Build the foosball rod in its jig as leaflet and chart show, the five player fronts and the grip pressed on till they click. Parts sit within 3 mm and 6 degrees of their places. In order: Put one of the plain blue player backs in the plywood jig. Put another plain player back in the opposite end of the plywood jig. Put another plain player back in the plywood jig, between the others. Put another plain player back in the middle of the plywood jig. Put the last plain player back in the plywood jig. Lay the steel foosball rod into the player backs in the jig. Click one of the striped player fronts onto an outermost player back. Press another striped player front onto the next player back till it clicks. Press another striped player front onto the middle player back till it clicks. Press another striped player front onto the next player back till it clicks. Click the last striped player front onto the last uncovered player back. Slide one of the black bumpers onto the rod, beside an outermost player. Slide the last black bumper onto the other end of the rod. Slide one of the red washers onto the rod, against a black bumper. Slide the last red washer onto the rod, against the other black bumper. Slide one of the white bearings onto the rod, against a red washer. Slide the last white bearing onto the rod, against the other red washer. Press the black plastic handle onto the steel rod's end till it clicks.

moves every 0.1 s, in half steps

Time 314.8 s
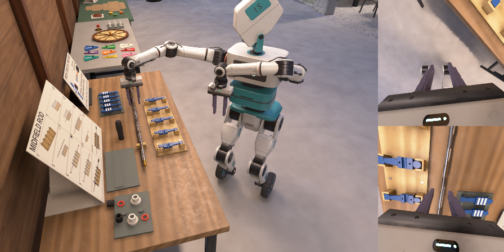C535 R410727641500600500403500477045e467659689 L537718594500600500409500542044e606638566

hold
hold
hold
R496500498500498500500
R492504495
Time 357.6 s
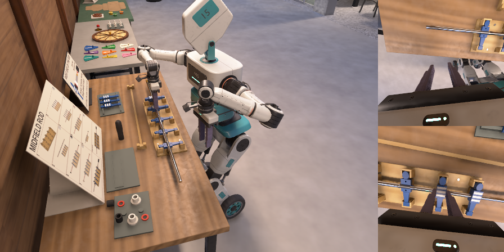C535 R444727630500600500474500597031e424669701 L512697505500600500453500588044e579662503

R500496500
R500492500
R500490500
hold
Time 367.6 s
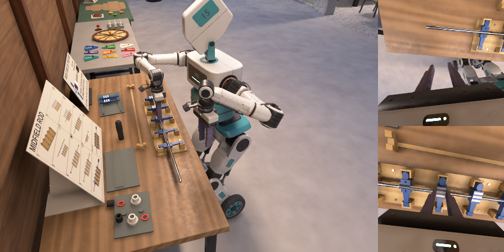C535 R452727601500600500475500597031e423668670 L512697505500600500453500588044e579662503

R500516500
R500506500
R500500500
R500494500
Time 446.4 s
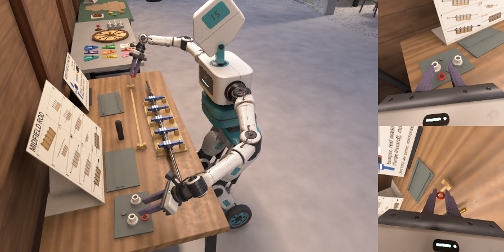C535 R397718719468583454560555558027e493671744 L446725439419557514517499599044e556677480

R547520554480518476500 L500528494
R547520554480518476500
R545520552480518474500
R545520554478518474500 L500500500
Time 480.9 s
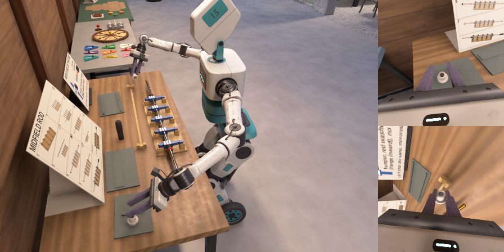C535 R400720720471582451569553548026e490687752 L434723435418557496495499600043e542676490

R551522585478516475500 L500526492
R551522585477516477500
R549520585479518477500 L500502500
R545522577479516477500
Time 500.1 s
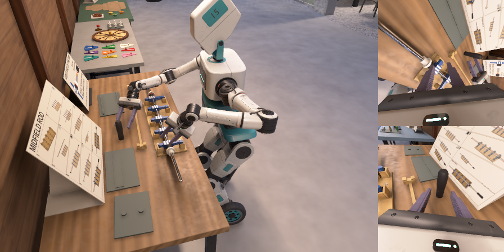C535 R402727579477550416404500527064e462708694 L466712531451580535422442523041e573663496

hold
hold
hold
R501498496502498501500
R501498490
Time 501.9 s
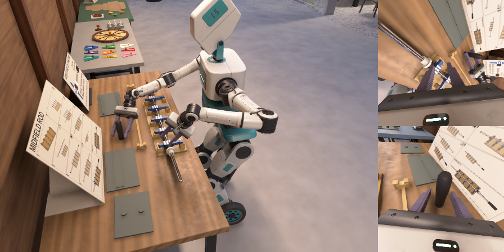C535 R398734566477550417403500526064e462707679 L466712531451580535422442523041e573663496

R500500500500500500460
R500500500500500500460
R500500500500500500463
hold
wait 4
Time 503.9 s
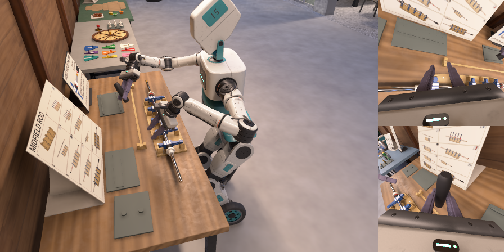C535 R401696607476557422426542553031e459693710 L447705535443580518464456582041e551670490

R507474591496520470500 L467488507475524514500
R509478592499522468500e519492551 L467488507475524514500
R509484594498522470500 L467486507475524514500
R507490593496522470500 L467486507473524513500
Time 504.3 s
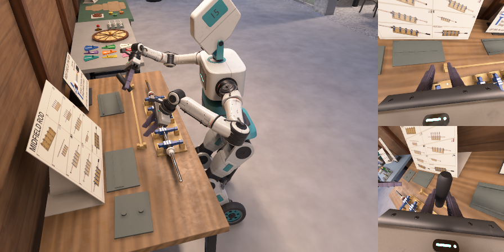C535 R403692627476561424448558563031e464691722 L440702536438577514484471594041e544673490

R507494593496522470500 L466486509473524513500
R507498591498522470500 L466486509475524514500
R507500591497524472500 L469488508475524514500
R509502592497524472500 L469488508475522514500
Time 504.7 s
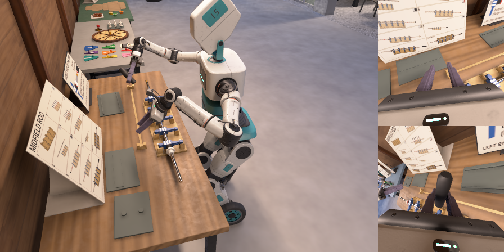C535 R405691648476564427474568568031e471689734 L432699538433573511505490599041e537675491

R509504592497524472500 L473488507478520512500
R507508593497524472500 L480492505483516508500
R507510593497524472500 L489496503493508504500
R507512591499524475500
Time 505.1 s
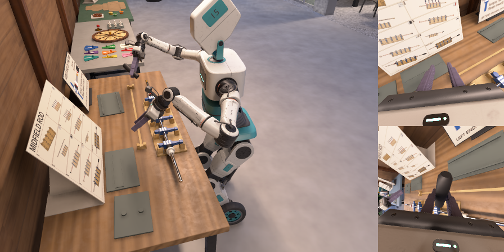C535 R407693669476567430502573569031e479687743 L428697539430571510514500599041e533676491

R509514592499524475500 L500500500499500502500
R509516592497526474500
R507522593497526474500
R507526593499526475500
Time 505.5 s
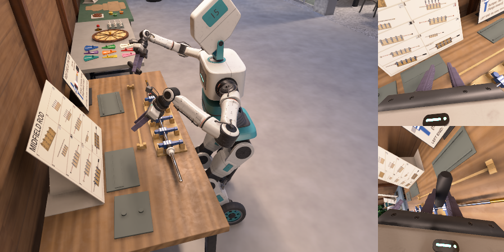C535 R408697689476570433530571564031e488685751 L428697539429570510514500599041e533676491

R507530591499526475500
R507536591499526475500
R509544592497526474500
R509548592496528476500
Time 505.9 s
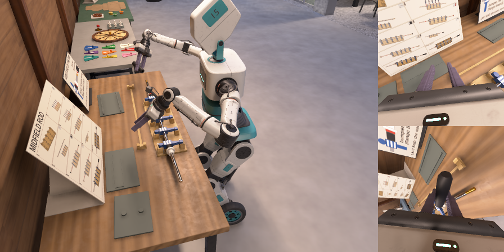C535 R410706710477573436555564553031e495683756 L428698539429570510514500599041e534676491

R507552591498528477500
R507556591500528477500
R508560590498526477500
R508560590498526479500
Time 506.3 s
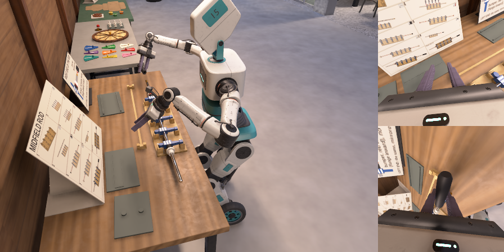C535 R412719730477576439575554538031e500683758 L428697539429570510514500599041e534676491

R508562588500528479500
R506560581500526479500
R499558548501518484500
R493550510500510492500
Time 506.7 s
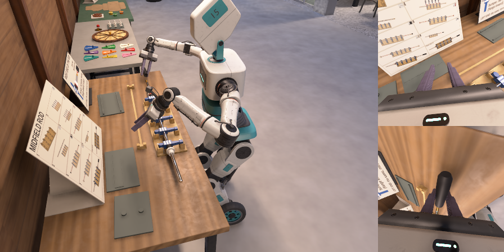C535 R412732744478578442587543524031e498685757 L428698539429570510514500599041e534676491

R494530498
R498508499
hold
hold
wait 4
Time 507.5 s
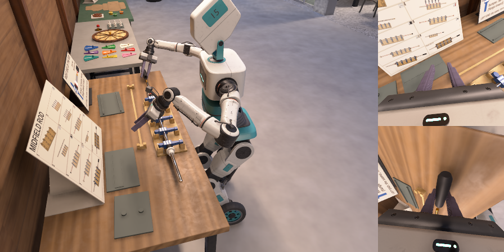C535 R412734743477578442587543523031e498686756 L428697539429570510514500599041e534676491

hold
R504502472
R510502444
R513502439501500498500
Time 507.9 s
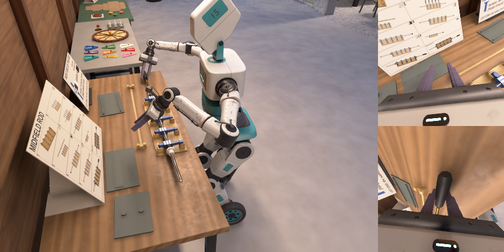C535 R413735736477579443587542524031e501686758 L428697539429570510514500599041e533676491

R511500453
R506500471
R504500487
R503500490
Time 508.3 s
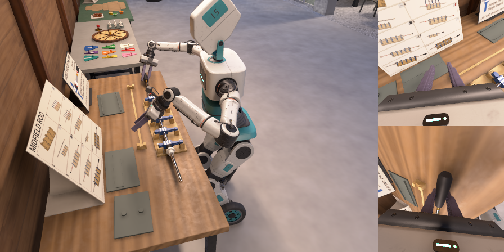C535 R415735730478579443588542523031e504685759 L428698539429570510514500599041e533676491

R503502490
R500500492
R500500492
R500498492
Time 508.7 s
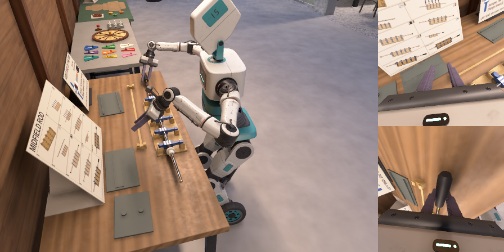C535 R415735728478579442588542524031e504685760 L428697539429570510514500599041e533676491

R501496496
R502496499
R505498497
R504500495
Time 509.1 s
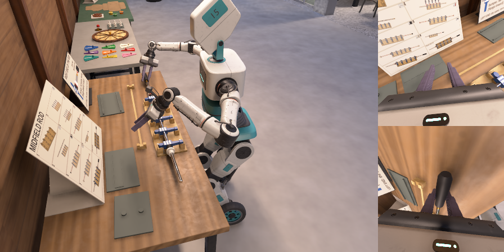C535 R416735728478579443588542523031e505684760 L428698539429570510514500599041e534676491

R500500492
hold
hold
hold
R504500485
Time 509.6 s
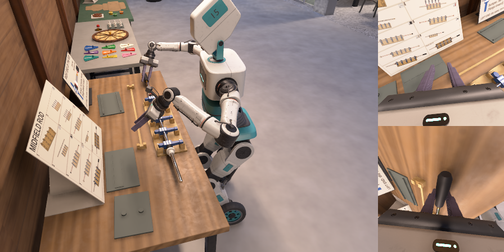C535 R416735727478579442588542524031e505684760 L428697539429570510514500599041e534676491

R507498469
R509498469
R507500475
R505500481
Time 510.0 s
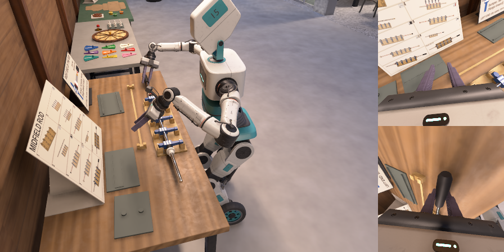C535 R417735720478579443588542523031e507683761 L428698539429570510514500599041e534676491

R504498485
R507498477
R508498473
R508498473
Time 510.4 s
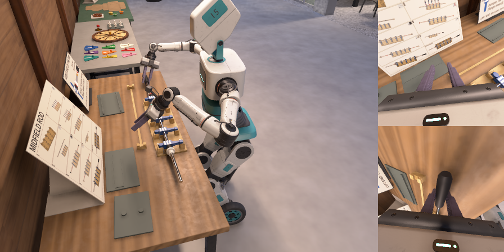C535 R417735720477579444588542523031e508682761 L428697540430570510514500599041e533676491

hold
R506498471 L502500494
hold
R507498475 L501502498
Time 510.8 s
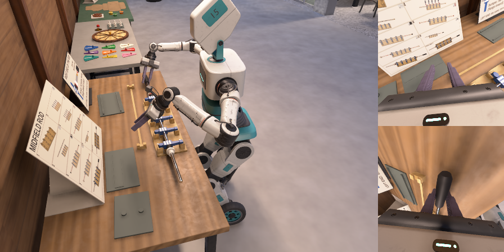C535 R417735720477579444588542523031e508682761 L428697539429570510514501599041e534676491

R505498483 L501502498
R502498494
R499498504
R497498512
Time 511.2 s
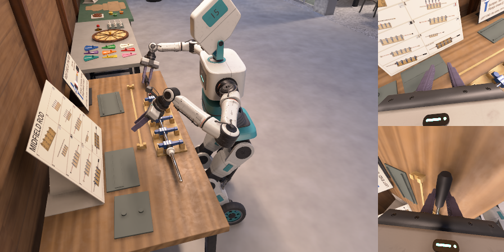C535 R417735720478579443588542523031e507683761 L429698539429570510514500599041e534676491

R496498513
hold
hold
R501498502
R504498495
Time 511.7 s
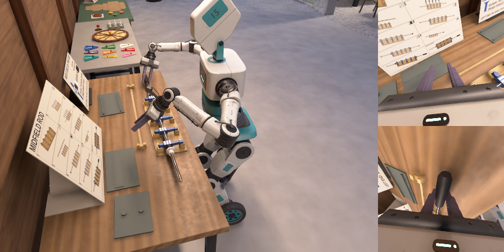C535 R417735721478579442588542523031e507683761 L428698539429570510514500599041e534676491

R504498495
R501500496502500501531
R501500498
R502498499500500500500
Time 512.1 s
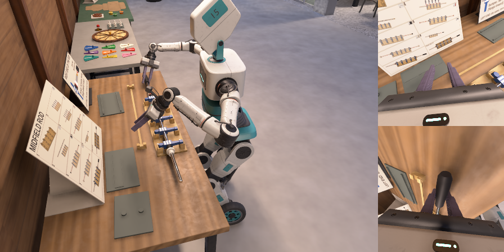C535 R417735720478579443588542523039e508682761 L428697539429570510514500599041e533676491

hold
hold
R500502500
hold
hold
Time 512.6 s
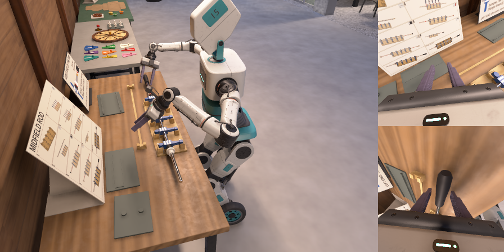C535 R418734720478579443588542523062e508682761 L428698539429570510514500599041e533676491

R506478516
R513454533
R519434543
R525426544
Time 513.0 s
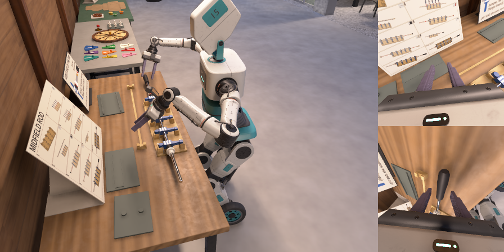C535 R421723727477579443588542523062e510679762 L428697539429570510514500599041e533676491

R532420534
R535416522
R540416513
R540418511
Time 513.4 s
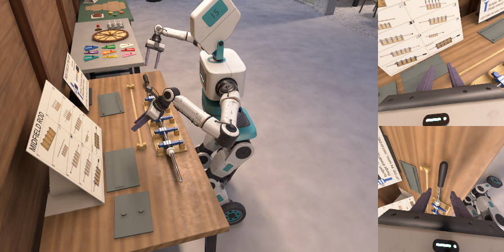C535 R429705732477579443588542523062e516672764 L428698539429570510514500599041e534676491

R533430507
R524450505
R513474504
hold
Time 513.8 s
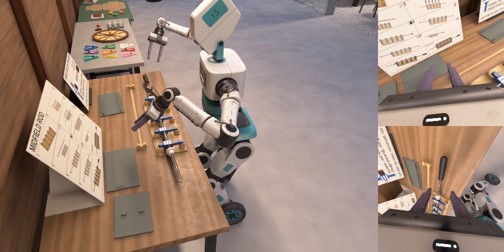C535 R434696734477579443588542523062e519669764 L428697539429570510514500599041e533676491

hold
R498500499
hold
hold
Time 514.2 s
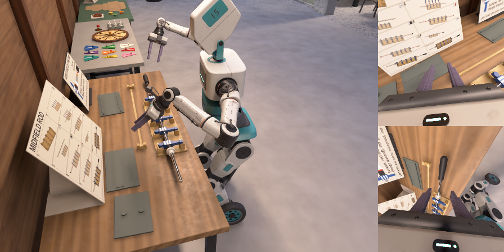C535 R434696734478579443588542523062e518670764 L428697539429570510514500599041e533676491

hold
hold
hold
hold
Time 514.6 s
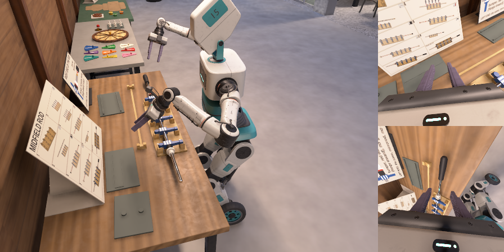C535 R433696734478579443588542523062e518670764 L428697539429570510514500599041e533676491

hold
hold
hold
hold
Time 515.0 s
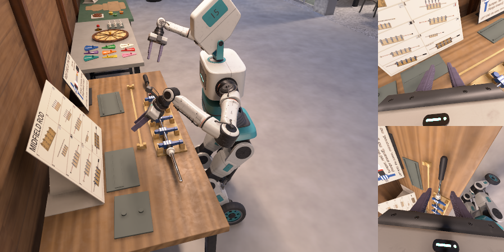C535 R433696734478579443588542523062e518670764 L428697539429570510514500599041e533676491

done
